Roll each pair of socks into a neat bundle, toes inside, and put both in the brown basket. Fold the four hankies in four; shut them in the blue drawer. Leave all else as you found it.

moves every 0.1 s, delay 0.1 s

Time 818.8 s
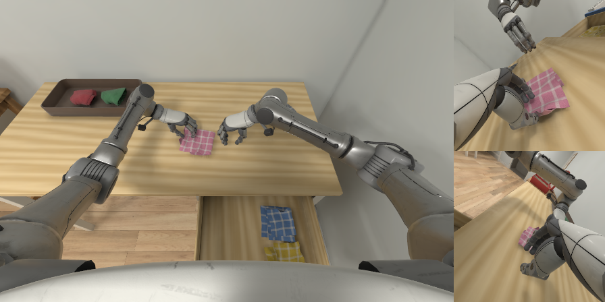C556 R503652363492600500401492509028t515529634i525573636m507573635r489573631e598605305 L455669385522598500402522500032t515474634i525425635m506425635r489425631e411614302 E500556

L502500498500502507500
L502499498500501506500
L501499498500501505500
hold
hold
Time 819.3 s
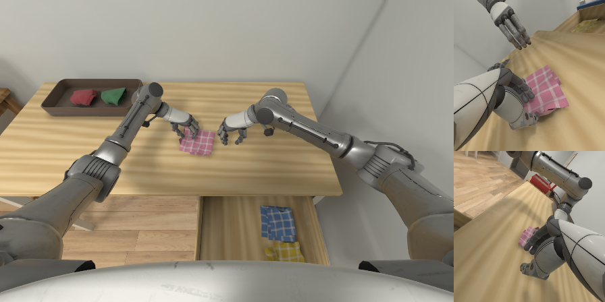C556 R503652363492600500401492509028t515529634i525573636m507573635r489573631e598605305 L455670384511599499401511503032t515474634i525425635m506425635r489425631e412614303 E500556

L500500499500500501500t500498500m500502500r500502500
L500500499500500502500t500497499i499500500m500501500r500503500
L500500499500500502500t501491498i499503499m500502499r500505500
L500500499501500502500t501487497i499506499m500503499
Lt501487497i499507499
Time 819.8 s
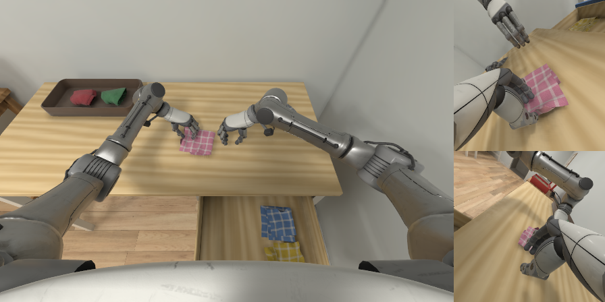C556 R503652363492600500401492509028t515529634i525573636m507573635r489573631e598605305 L455670384508600499400508503025t516468633i524427635m506427635r489429631e412613303 E500556

Lt500491498r500501500
Lt499496499i500503500m500502500r500502500
Lt499501501i500501500r500503500
Lt498504502i501499501
Lt498505502r500502500
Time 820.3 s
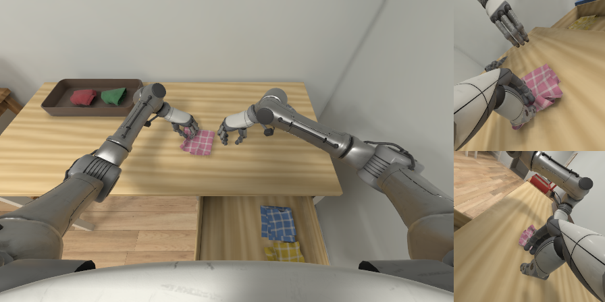C556 R503652363492600500401492509028t515529634i525573636m507573635r489573631e598605305 L455670384507600500400507503011t517459632i524433634m506430634r489432631e412614303 E500556

Lm500500501r500502500
L499499499t499503501r500502500
hold
L500499499m500501500r500501500
Lr500501500
